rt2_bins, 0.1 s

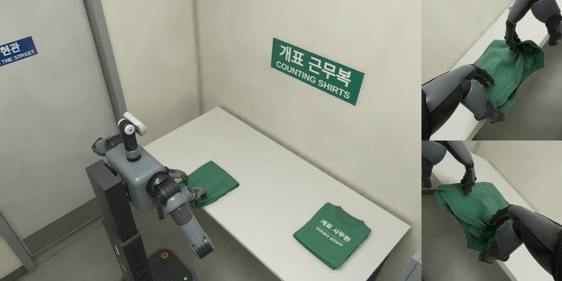R 343 -60 51, 8 4 -100, 94 34 9, 72, tips 17 2 124, 28 91 125, 6 91 125, -17 91 121. L 341 110 49, 9 -3 -100, -93 36 -9, 72, tips 16 -2 124, 28 -91 125, 6 -91 125, -17 -91 121. Base. Camera -438 -1146 1668, 49 58 -65, 74 -67 -4

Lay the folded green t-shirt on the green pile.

0 128 128 128 128 128 128 64 128 128 128 128 128 128 128 128 128 128 128 128 128 128 128 127 126 128 64 128 128 128 128 128 128 128 128 128 128 128 128 128 128 128
